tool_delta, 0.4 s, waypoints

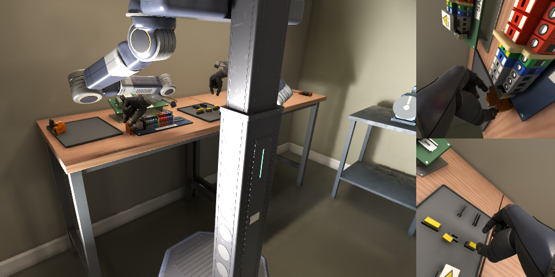R 49 308 1397, -3 100 2, -67 -4 74, 11, tips 15 28 124, 15 65 125, 6 43 74, -10 40 66, -21 39 60. L -331 365 1024, -50 76 -41, 65 1 -76, 22, tips 16 -21 125, 15 -73 125, 7 -43 74, -10 -40 66, -22 -39 60. Base. Camera 1235, 1 39 92, 100 -3 0

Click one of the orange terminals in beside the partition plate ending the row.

R500500500t500500500i500500500m499500500r500500500l500500500 L490500488500502500501t500500499i500501500m500500500r500499499l500500500
